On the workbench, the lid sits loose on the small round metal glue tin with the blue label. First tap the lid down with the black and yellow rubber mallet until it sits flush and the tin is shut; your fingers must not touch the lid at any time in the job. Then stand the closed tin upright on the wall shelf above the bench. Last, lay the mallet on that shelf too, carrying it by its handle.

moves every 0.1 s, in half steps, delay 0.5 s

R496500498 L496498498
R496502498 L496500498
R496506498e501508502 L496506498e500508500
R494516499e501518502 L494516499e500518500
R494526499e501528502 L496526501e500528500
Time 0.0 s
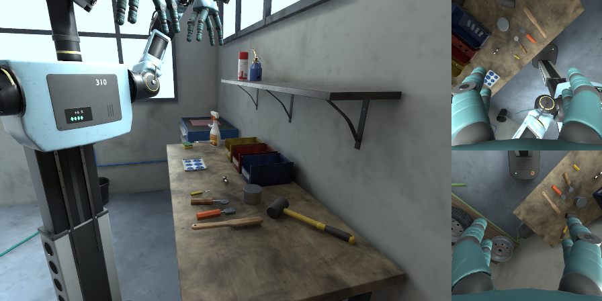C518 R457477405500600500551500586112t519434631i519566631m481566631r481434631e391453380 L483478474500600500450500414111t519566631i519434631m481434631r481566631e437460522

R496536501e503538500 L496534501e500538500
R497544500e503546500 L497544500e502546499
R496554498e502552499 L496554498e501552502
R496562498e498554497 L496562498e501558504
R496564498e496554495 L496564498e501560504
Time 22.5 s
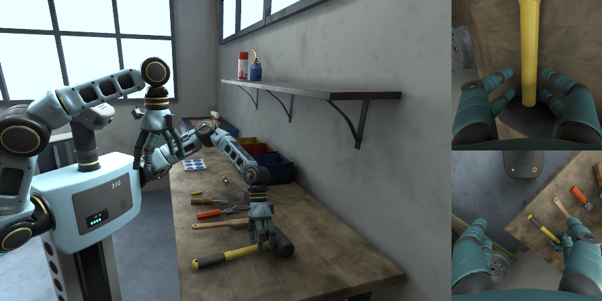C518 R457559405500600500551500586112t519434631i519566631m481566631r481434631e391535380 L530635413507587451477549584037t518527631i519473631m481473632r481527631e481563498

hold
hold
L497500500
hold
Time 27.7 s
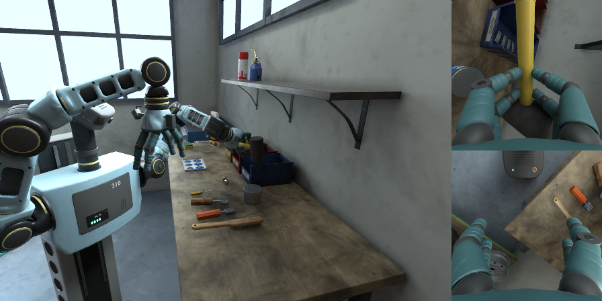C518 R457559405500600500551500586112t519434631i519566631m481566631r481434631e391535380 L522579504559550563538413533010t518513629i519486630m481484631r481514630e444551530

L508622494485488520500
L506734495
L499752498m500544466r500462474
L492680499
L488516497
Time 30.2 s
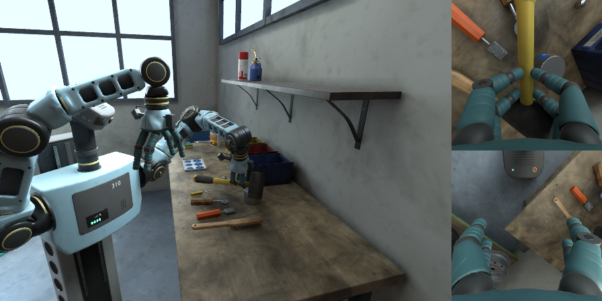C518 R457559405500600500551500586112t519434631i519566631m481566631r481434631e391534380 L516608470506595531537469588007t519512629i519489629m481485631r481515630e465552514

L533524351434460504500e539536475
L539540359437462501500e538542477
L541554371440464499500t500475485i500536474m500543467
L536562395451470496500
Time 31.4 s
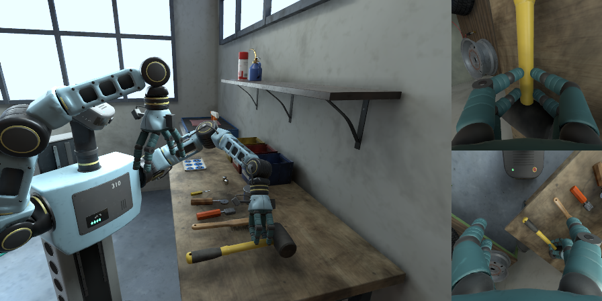C518 R457559405500600500551500586112t519434631i519566631m481566631r481434631e391534380 L528626405501581442486558580007t519512629i519489629m481485631r481515630e482565498

hold
hold
hold
hold
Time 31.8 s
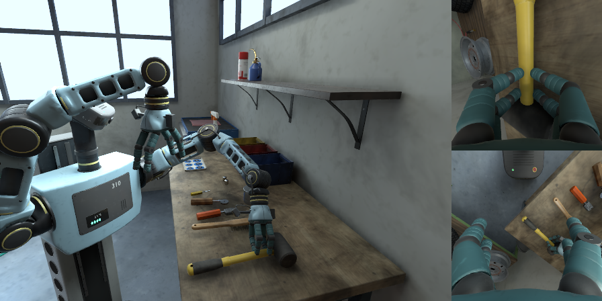C518 R457559405500600500551500586112t519434631i519566631m481566631r481434631e391534380 L529633405502580440485559579007t519512629i519489629m481485631r481515630e483568497

L496496501t500487494i500520490m500525487r500478490
L496494501t500501500i500501500m500500501r500501500
L495492504t500502500i500498500m500498500r500502500
L496484508t500504500i500496500m500496500r500503500
L496464521t500511501i500487501m500488499r500509500
L494440531500502500500t500524501i500475501m500477499r500523499e486490531
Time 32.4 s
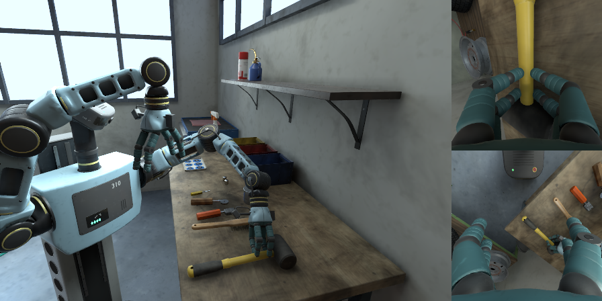C518 R457559405500600500551500586112t519434631i519566631m481566631r481434631e391534380 L529634405502580440485559579007t519512629i519489629m481485631r481515630e484569497

L482426542502508503500t500533502i500466502m500468500r500533500e483488539
L469422548505518506500t500538501i500460501m500463500r500538500
L445430553509534511500t500528500i500467500m500470499r500528500
L422440556512550516500t500517499
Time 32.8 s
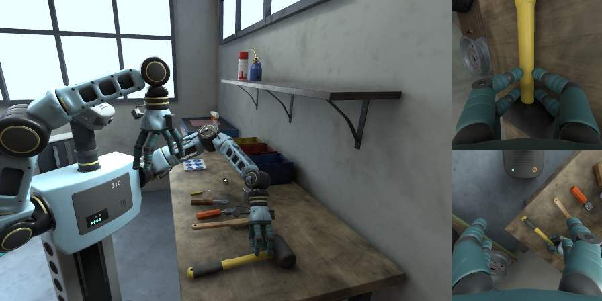C518 R457559405500600500551500586112t519434631i519566631m481566631r481434631e391534380 L528633405502580440485559579011t519515629i519487629m481483632r481520631e483569498

L406452562516564520500t500507499r500507499
L398462568520572522500
L402468575525576521500e500500497
L407474582528578519500m500499500r500501500e501498494
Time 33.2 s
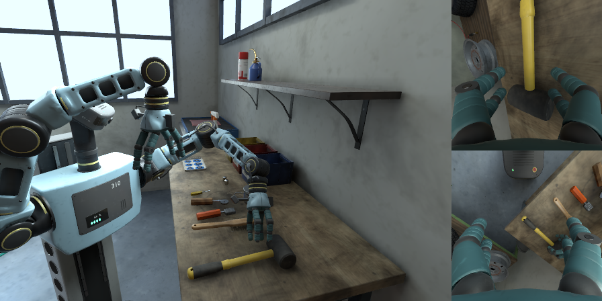C518 R457559405500600500551500586112t519434631i519566631m481566631r481434631e391535380 L526623411499581441488559580077t519549632i519455633m481453632r481549632e481566504

L416480590528578516500e502498493
L425486595530578515500e501496494
L436492599530578512500
L448496602530578509500
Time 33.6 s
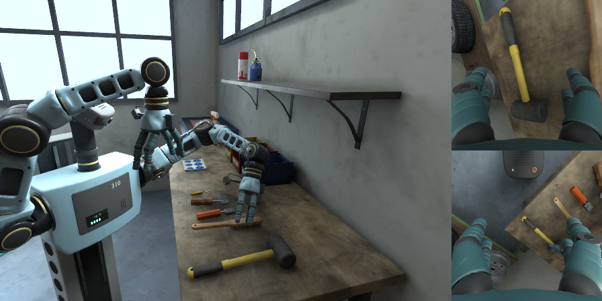C518 R457559405500600500551500586112t519434631i519566631m481566631r481434631e391534380 L513615421475584451508552585111t518566631i519434631m481435631r481565631e479565508

L461498602531578506500
L470500600532578502500
L481500599532580498500e485472494
L490498594530580496500e471452490
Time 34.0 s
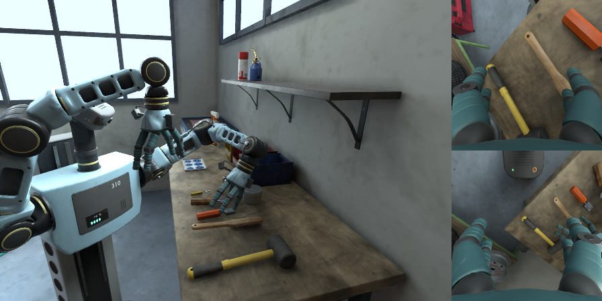C518 R457559405500600500551500586112t519434631i519566631m481566631r481434631e391534380 L498611436453586480540542582111t518566631i519434631m481434631r481566631e478565508

L502498590529578495500e463442486
L510498584529578492500e463446491
L520498576528578490500e469460499
L526498569527578489500
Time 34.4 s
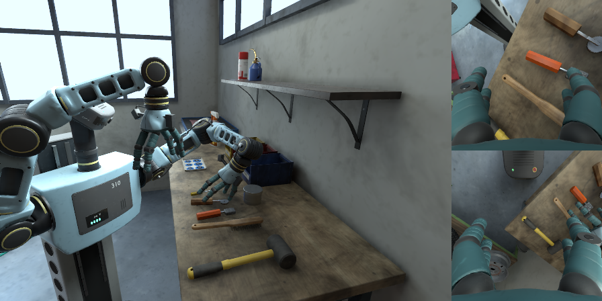C518 R457559405500600500551500586112t519434631i519566631m481566631r481434631e391534380 L491611453449584515571532563111t518566631i519434631m481434631r481566631e477564509

L533500561524578486500e476482514
L537500550523578484500e475488523
L540500537521580481500e473490524
L542502528519580479500e466482522
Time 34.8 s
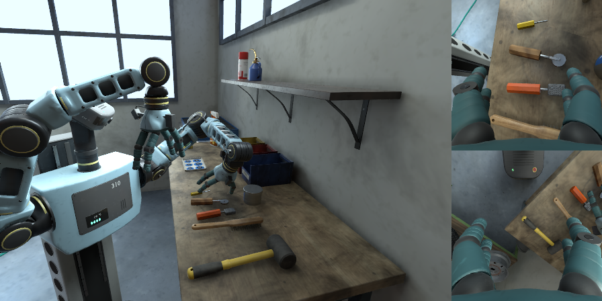C518 R457559405500600500551500586112t519434631i519566631m481566631r481434631e391535380 L492611469465581548593522531111t518566631i519434631m481434631r481566631e472556508

L544502516518580478500e466484525
L542502508517578479500
L540504496514578479500
L539508492511574479500
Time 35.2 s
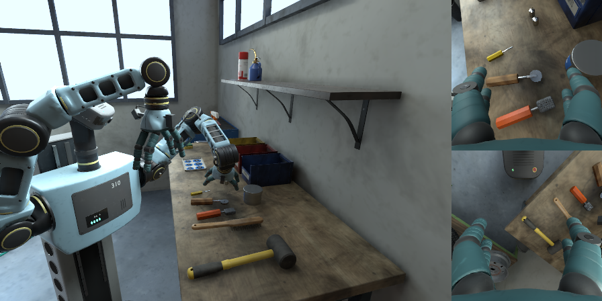C518 R457559405500600500551500586112t519434631i519566631m481566631r481434631e391534380 L498611480496574567599513491111t518566631i519434631m481434631r481566631e468553511

L542522495508562481500
L544536504504546486500
L541544513503528490500
L535542515502516496500
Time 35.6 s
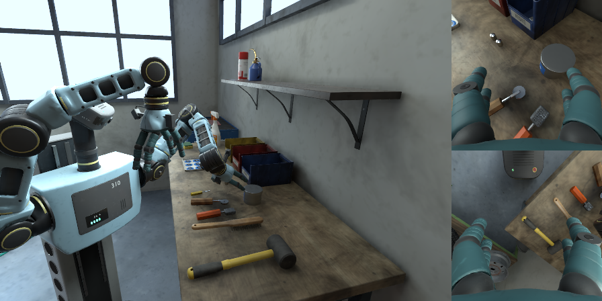C518 R457559405500600500551500586112t519434631i519566631m481566631r481434631e391534380 L506611484535566567586505450111t518566631i519434631m481434631r481566631e462551515

L520530512
hold
hold
L497500500
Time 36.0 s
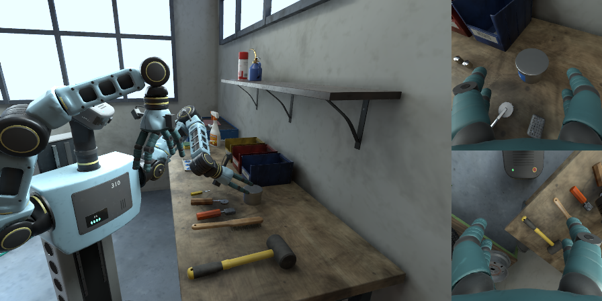C518 R457559405500600500551500586112t519434631i519566631m481566631r481434631e391534380 L514614483563557552563501423111t518566631i519434631m481434631r481566631e460554523

hold
hold
L513512510
L527524522499500498500
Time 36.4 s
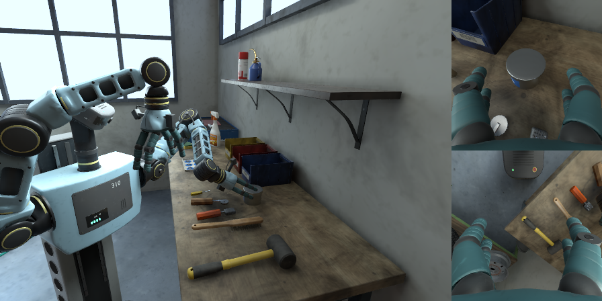C518 R457559405500600500551500586112t519434631i519566631m481566631r481434631e391534380 L519620486568556548558500418111t518566631i519434631m481434631r481566631e461557525

L539534530
L542538533
L543538532
L542536531
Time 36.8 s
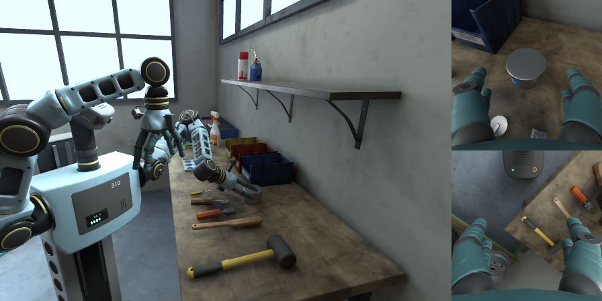C518 R457559405500600500551500586112t519434631i519566631m481566631r481434631e391534380 L519620486568556548558500418111t518566631i519434631m481434631r481566631e461558525

L535530525
L526522520
L516512513
hold
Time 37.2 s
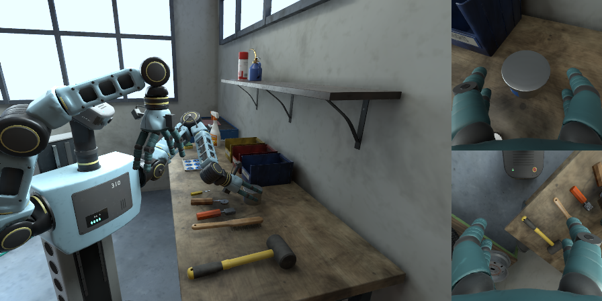C518 R457559405500600500551500586112t519434631i519566631m481566631r481434631e391534380 L525626490568556548558500418111t518566631i519434631m481434631r481566631e462560527

hold
hold
hold
Lm500503500r500498500
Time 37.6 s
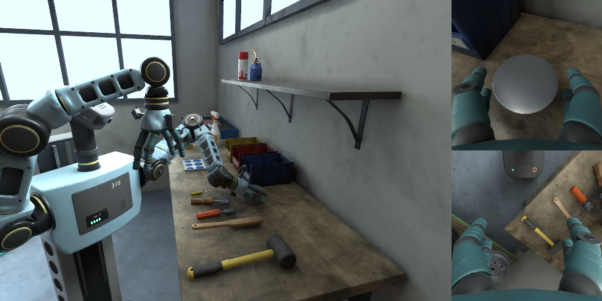C518 R457559405500600500551500586112t519434631i519566631m481566631r481434631e391534380 L532631495568556548558500418111t518566631i519434631m481434631r481566631e463563528

Lm500515504r500487504
Lm500519505r500481505
Lm500519504r500481504
Lm500519503r500481503
Lm500519501r500481501
Lm500519500r500481500
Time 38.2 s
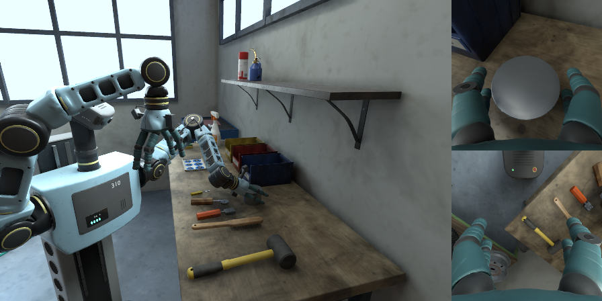C518 R457559405500600500551500586112t519434631i519566631m481566631r481434631e391534380 L532632495568556548558500418111t518566631i519434631m481436631r481565631e464564528

Lm500519500r500481500
hold
hold
L496466498
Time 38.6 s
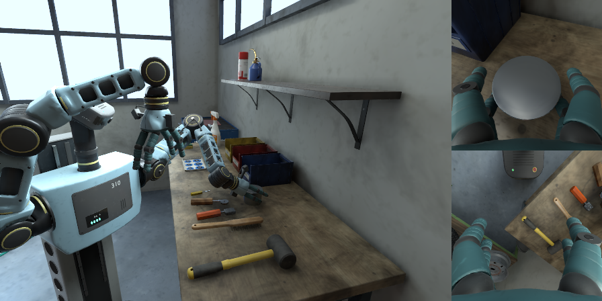C518 R457559405500600500551500586112t519434631i519566631m481566631r481434631e391534380 L532632495568556548558500418111t518566631i519434631m481454636r481546636e464564528

L496432495500504500500
L495402484500514500500
L492388471500526500500
L490384455500542500500
L491380441502554499500
L492380432502564499500
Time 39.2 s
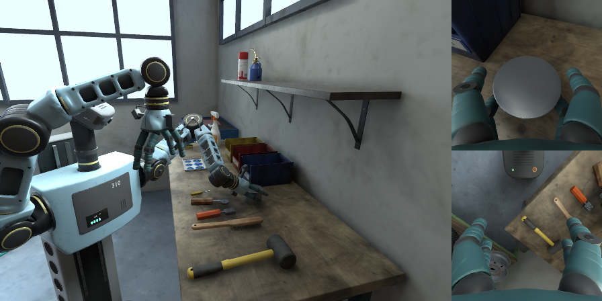C518 R457559405500600500551500586112t519434631i519566631m481566631r481434631e391534380 L532630495568556548558500418111t518566631i519434631m481455636r481545636e463563528

L491380428500570497500
L490380426499572498500
L491382428499572498500
L492396438500560497500
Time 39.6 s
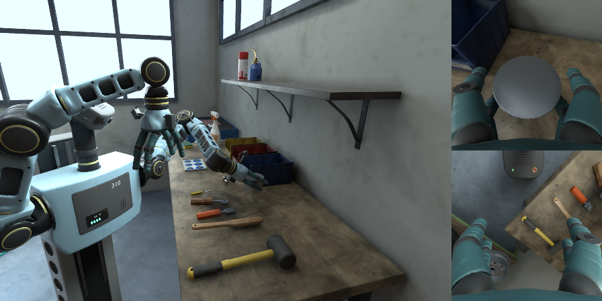C518 R457559405500600500551500586112t519434631i519566631m481566631r481434631e391534380 L532612490574556536544500410111t518566631i519434631m481455636r481545636e454559532

L494420451500546497500
L496450470499528498500
hold
hold
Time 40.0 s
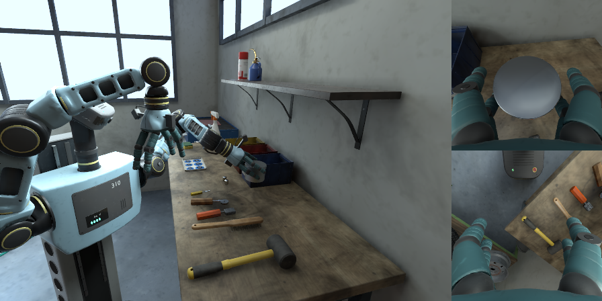C518 R457559405500600500551500586112t519434631i519566631m481566631r481434631e391534380 L531593477582556505507500400111t518566631i519434631m481455636r481545636e445560538

hold
hold
hold
R496496498 L496494498
